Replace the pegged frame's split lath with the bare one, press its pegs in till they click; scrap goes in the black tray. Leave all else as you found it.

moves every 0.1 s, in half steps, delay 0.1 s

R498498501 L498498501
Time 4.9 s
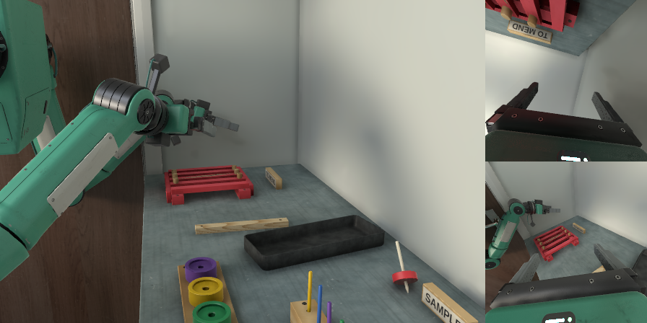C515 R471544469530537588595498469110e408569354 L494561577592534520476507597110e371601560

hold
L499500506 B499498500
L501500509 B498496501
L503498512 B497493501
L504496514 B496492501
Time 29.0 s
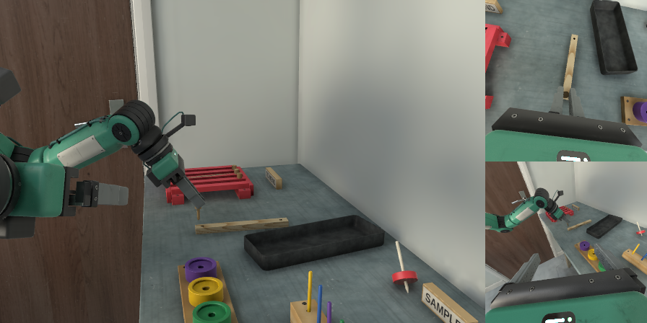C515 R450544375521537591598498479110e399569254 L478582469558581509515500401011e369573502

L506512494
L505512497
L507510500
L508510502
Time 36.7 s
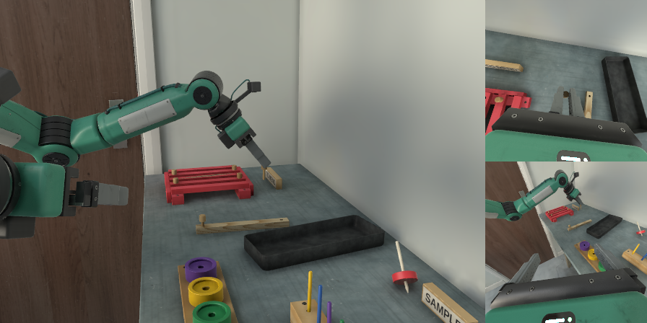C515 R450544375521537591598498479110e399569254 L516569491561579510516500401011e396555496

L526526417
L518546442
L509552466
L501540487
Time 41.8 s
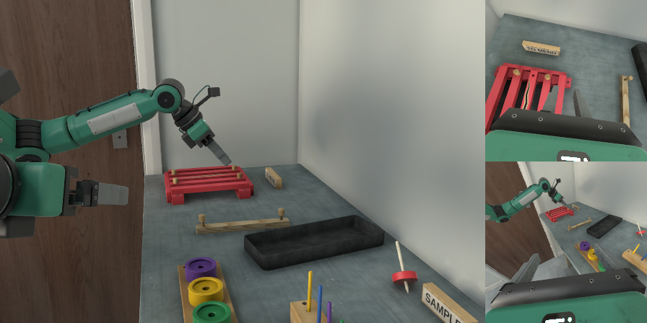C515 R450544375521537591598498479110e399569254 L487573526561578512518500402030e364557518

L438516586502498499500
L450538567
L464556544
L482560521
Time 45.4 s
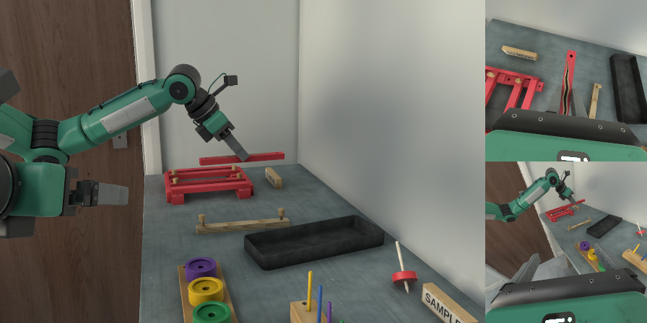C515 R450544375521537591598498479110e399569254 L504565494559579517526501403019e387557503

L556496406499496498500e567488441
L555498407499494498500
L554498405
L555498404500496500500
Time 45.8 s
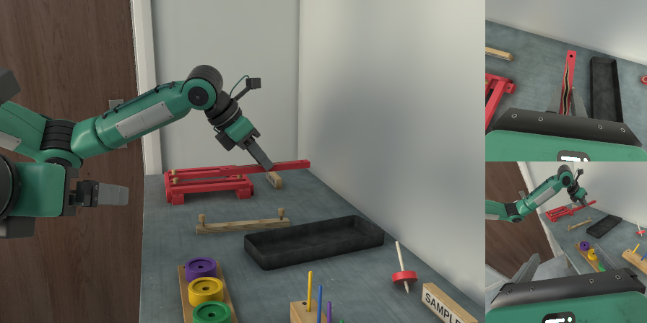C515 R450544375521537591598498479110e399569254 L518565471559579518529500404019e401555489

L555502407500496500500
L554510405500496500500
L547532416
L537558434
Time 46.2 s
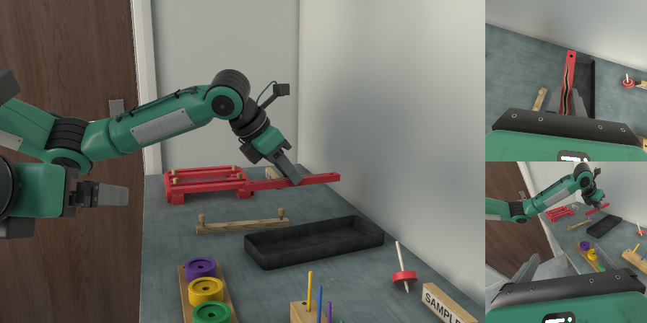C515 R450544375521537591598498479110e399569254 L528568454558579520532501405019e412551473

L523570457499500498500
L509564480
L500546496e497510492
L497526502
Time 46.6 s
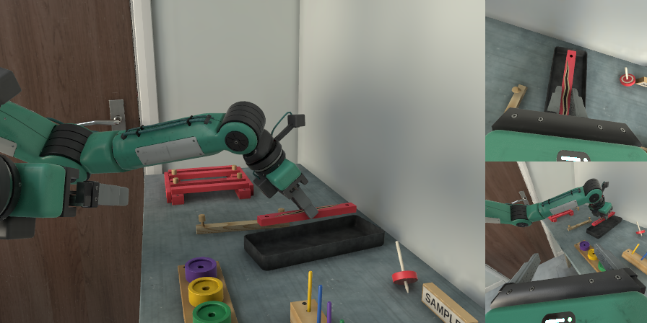C515 R450544375521537591598498479110e399569254 L532582448558579520532500405019e412554466

L497510502
hold
hold
hold
hold
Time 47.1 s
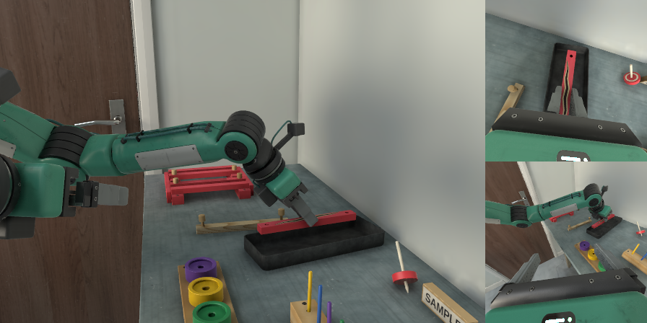C515 R450544375521537591598498479110e399569254 L532583448558579520532500405019e412554466

hold
L498498504
L496498505
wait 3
L497514499500498500500
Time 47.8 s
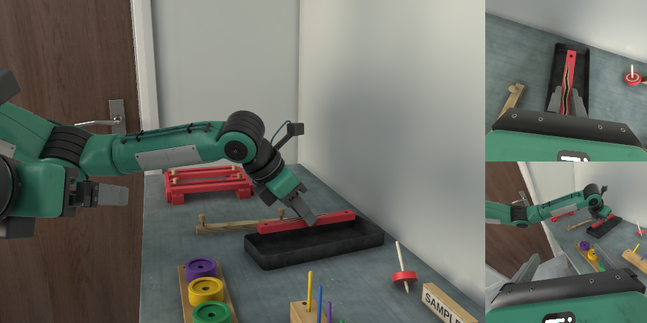C515 R450544375521537591598498479110e399569254 L532583448558579520532500405019e412554467

L498532497500496500500
L499544494500494500500
L500542493500494500500
L499530494
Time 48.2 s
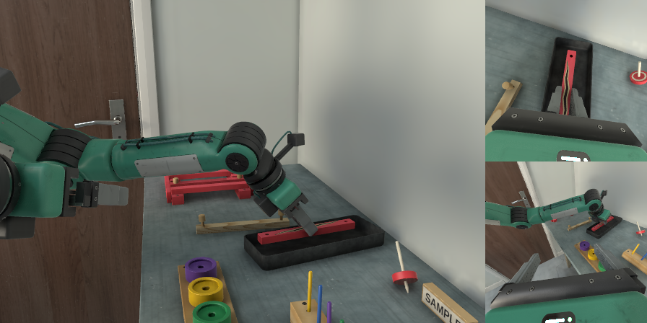C515 R450544375521537591598498479110e399569254 L532591448557579522535500406019e412556463

L499516498
L498506501
hold
hold
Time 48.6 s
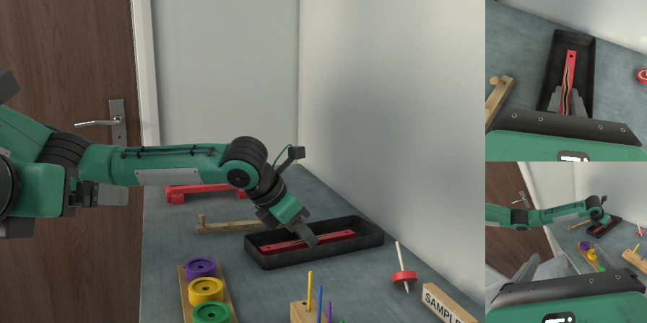C515 R450544375521537591598498479110e399569254 L533594447558578522536500407019e412557462

L496502500499498503515
hold
L497500502
hold
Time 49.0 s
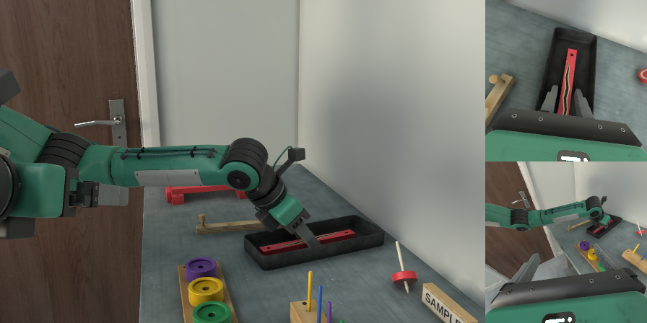C515 R450544375521537591598498479110e399569254 L532594447557579523537500407034e412557462

L498492501
L498480501
L496462500
L490438504
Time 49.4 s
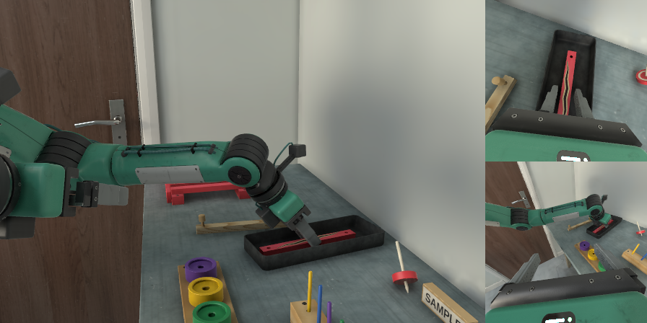C515 R450544375521537591598498479110e399569254 L532591447557579523537500407034e412556463

L482420509
L454426524500504500500e481502552
L426450537500508500500e457522574
L408474548500512500500
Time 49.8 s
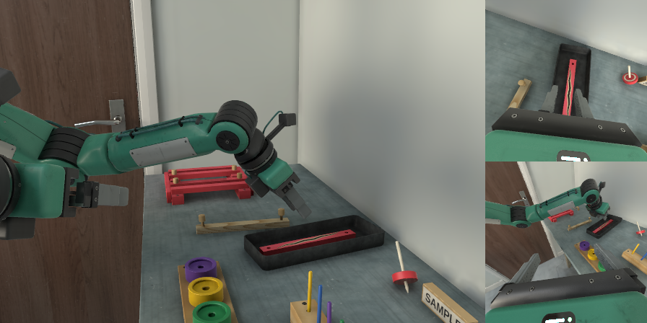C515 R450544375521537591598498479110e399569254 L521576452558579521533500406034e408557473

L401490550498518501500
L399498549498520501500
L400502548499520503500
L402508547499516503500
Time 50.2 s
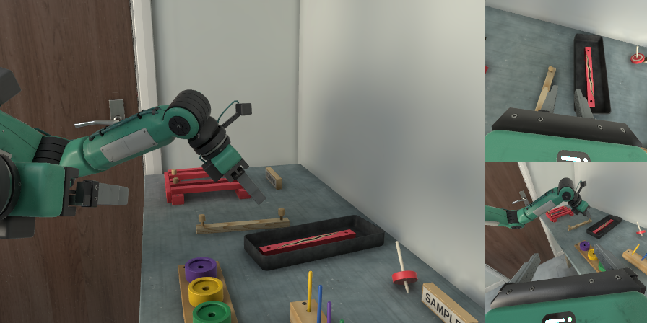C515 R450544375521537591598498479110e399569254 L503575461560579513521500402034e391565490

L407514547499514503500
L428522536
L451528524
L476524510500500500500
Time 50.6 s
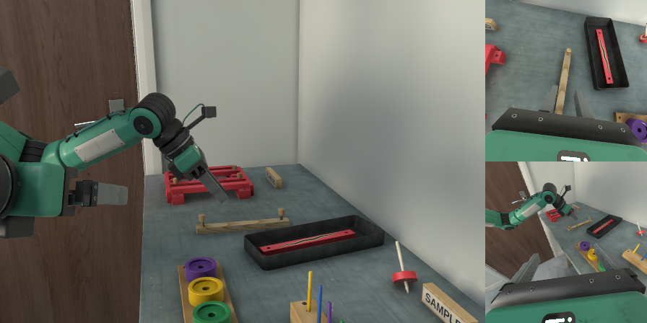C515 R450544375521537591598498479110e399569254 L488579469560580509515500401034e376569500

L492516505
L498508501
hold
hold
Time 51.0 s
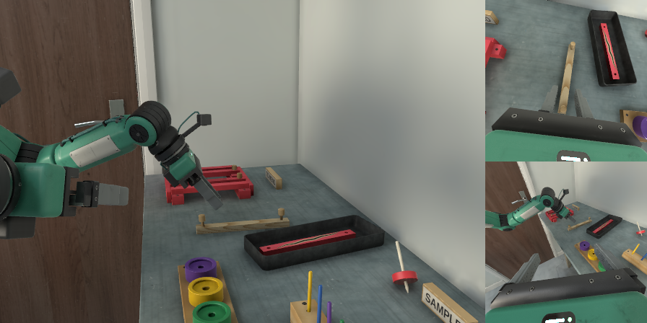C515 R450544375521537591598498479110e399569254 L487582470560580509515500401034e374570501

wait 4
L499498498
hold
hold
hold
L508506502
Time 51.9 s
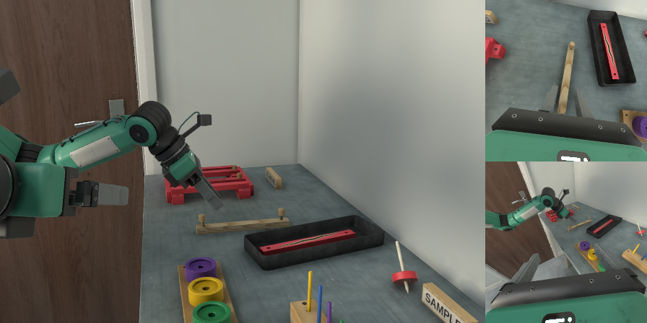C515 R450544375521537591598498479110e399569254 L487582469560580509515500401034e375570500

L521518503
L536534505
L544544506
L534542502e518500487
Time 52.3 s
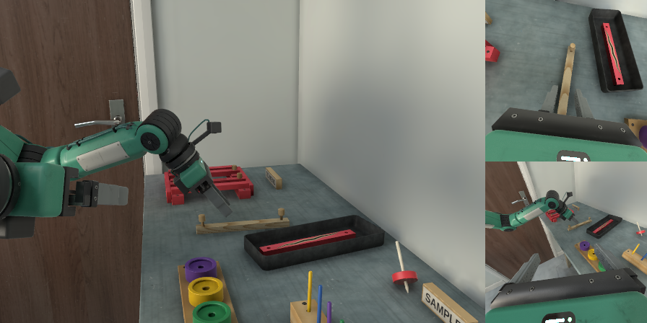C515 R450544375521537591598498479110e399569254 L496590470559580509515500401034e378570497

L518536503
L504524502
L498514501
hold
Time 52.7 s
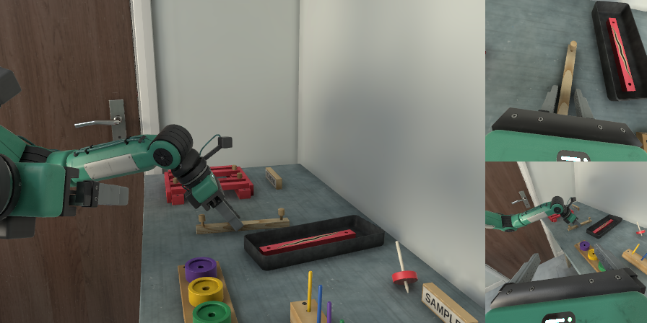C515 R450544375521537591598498479110e399569254 L497595471560580509515500401034e379571496

L497500499
hold
hold
L498498501500500500466
hold
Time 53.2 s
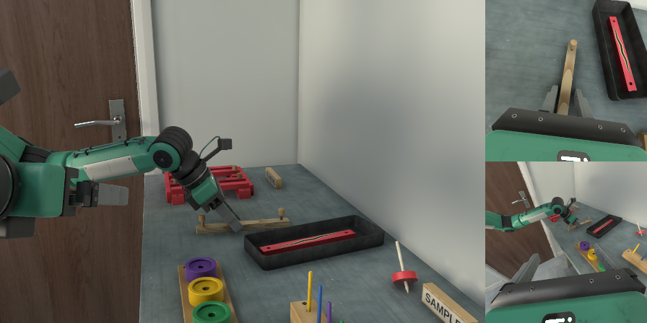C515 R450544375521537591598498479110e399569254 L497595470560580509515500401034e379571496

hold
hold
L497496499
L497482499
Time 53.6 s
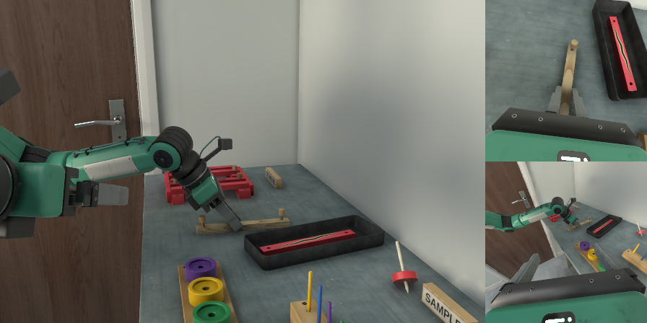C515 R450544375521537591598498479110e399569254 L497595470559580509515500401019e379571496

L498466501
L498440501
L498422504
L492414524
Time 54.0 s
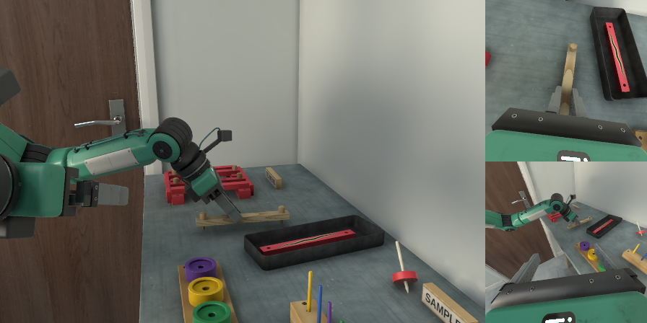C515 R450544375521537591598498479110e399569254 L497584471560580509515500401019e381568497

L481424549
L471448577
L462472597
L459488608499498498500
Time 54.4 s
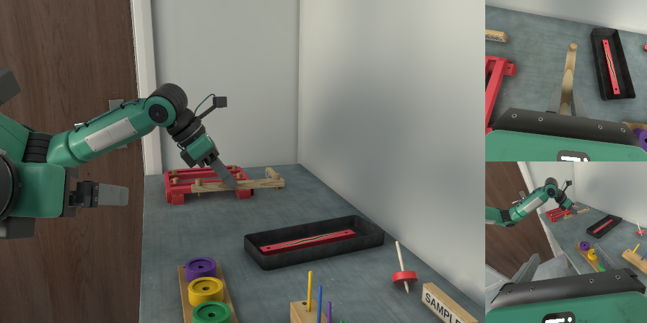C515 R450544375521537591598498479110e399569254 L493573483559580509515500401019e376563507

L459496608e442480551
L459498608502496499500
L459498608
L459500608500496500500
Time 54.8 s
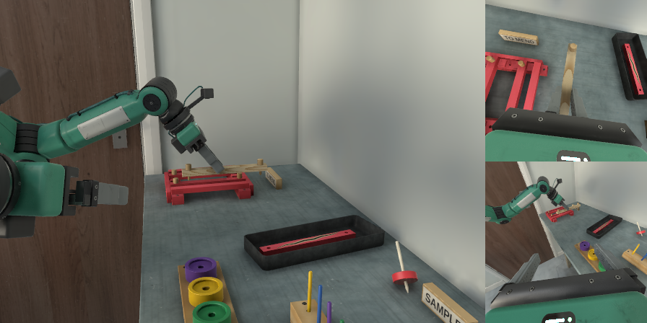C515 R450544375521537591598498479110e399569254 L484572509560579511517501401019e364559517

L460498605500496500500
L459502608
L459508604502498499500
L465526588
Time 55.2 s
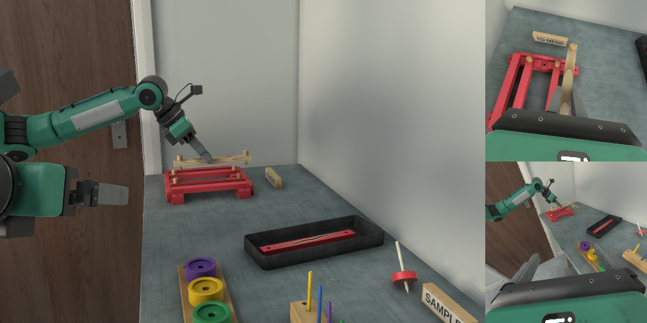C515 R450544375521537591598498479110e399569254 L477573529560579512519501402019e353555524

L473544562
L485544533
L495536510
L499524498
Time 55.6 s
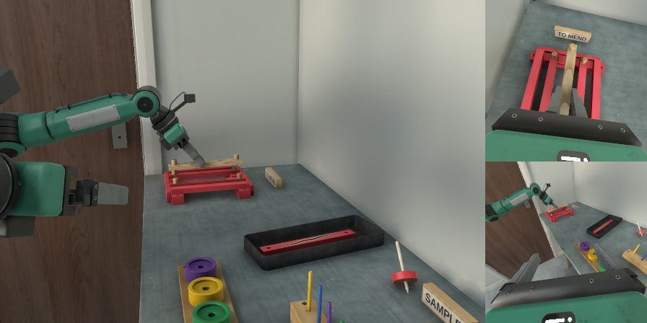C515 R450544375521537591598498479110e399569254 L472582541560579512519501402019e348556524

L498514497
hold
hold
hold
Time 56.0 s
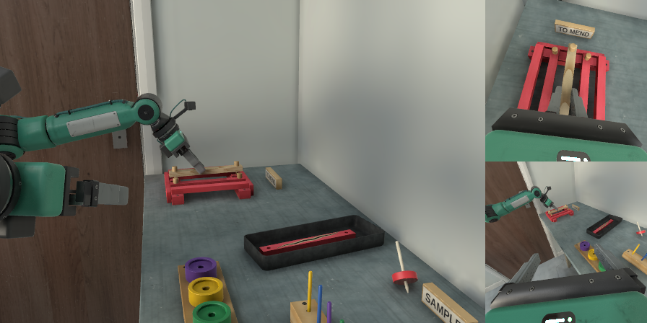C515 R450544375521537591598498479110e399569254 L472584541560579513519501402019e348556524

hold
hold
L499496498
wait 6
L499504498511500503500
L501510497521500503500
L501512497525500503500
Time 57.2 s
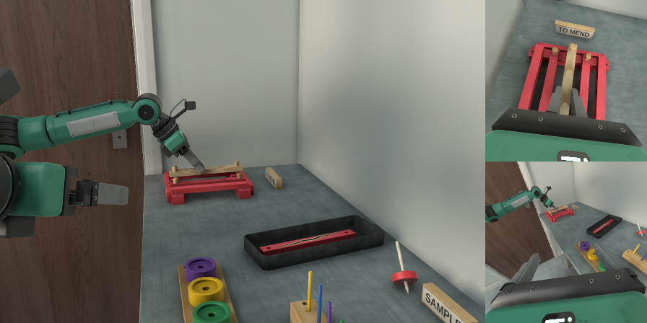C515 R450544375521537591598498479110e399569254 L473585540559579518519508402019e348557523

L498508497523500502500
L496504498
L496502498504500500500
L494500499
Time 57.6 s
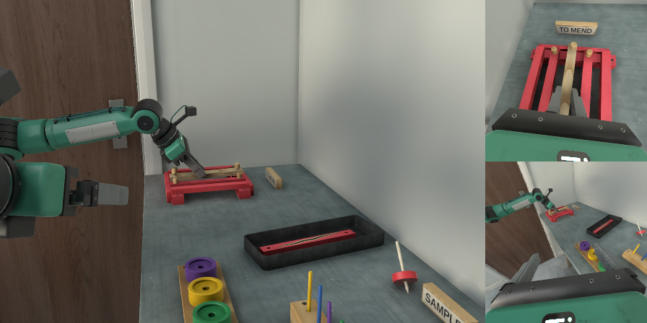C515 R450544375521537591598498479110e399569254 L473587540558577526519518404019e348558523

L494500499
L497502499499500503500
L497504499499500506500
L499504498
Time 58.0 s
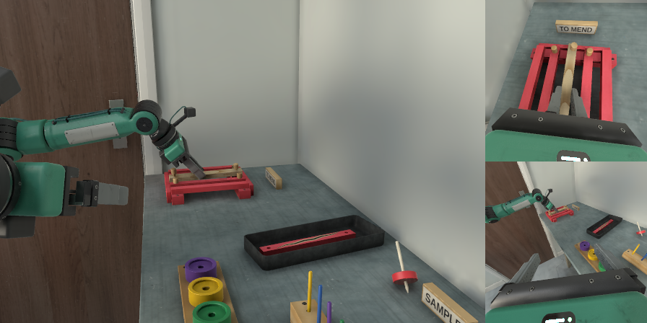C515 R450544375521537591598498479110e399569254 L472587540557578526519519404019e349558523

L499504498
L500502496
L501500494494500499500
L500500496482500497500
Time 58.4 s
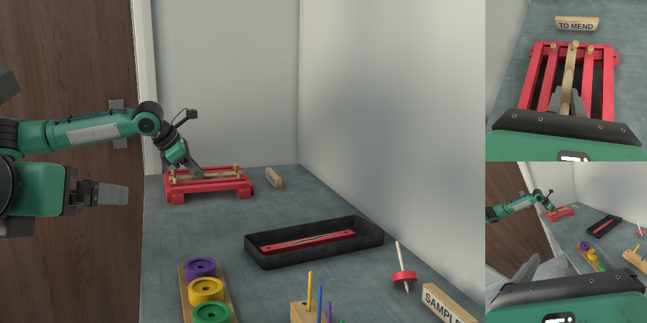C515 R450544375521537591598498479110e399569254 L472588540556578526519519404019e349558522

L499502498471500495500
L499502498475500494500
L498502501488500496500
hold
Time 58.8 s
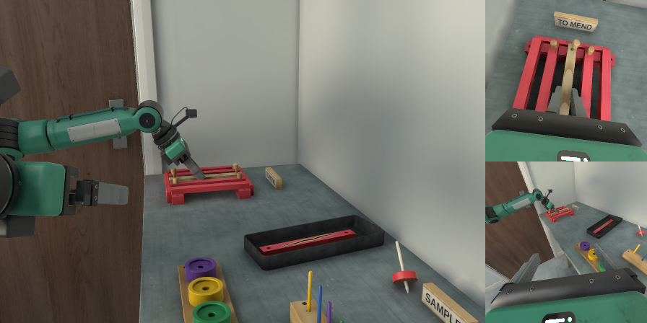C515 R450544375521537591598498479110e399569254 L472589540559580513519502402019e348558523

hold
L499500498500500500500
hold
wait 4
L499500498500500500517
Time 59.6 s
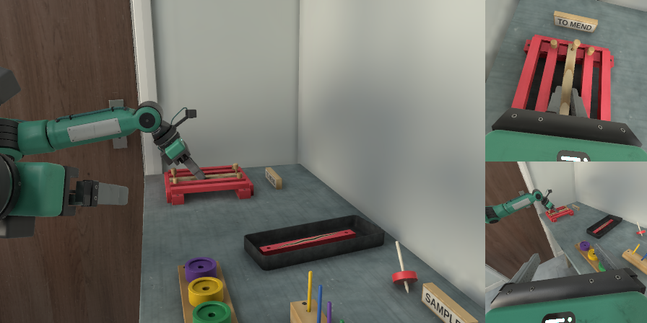C515 R450544375521537591598498479110e399569254 L472589540559580512519501402019e348558522

hold
hold
hold
L497488499
